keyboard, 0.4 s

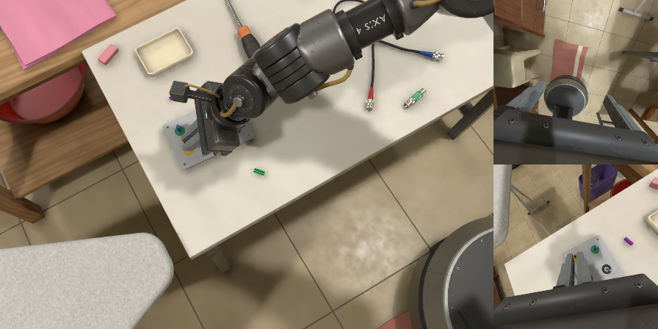R -121 798 299, -57 82 -10, -16 0 99, 7. L 300 724 -232, 0 100 0, -49 0 87, 110. Camera 1671, -2 95 30, 100 2 0

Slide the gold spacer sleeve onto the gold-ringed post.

R> d1 f15 x7
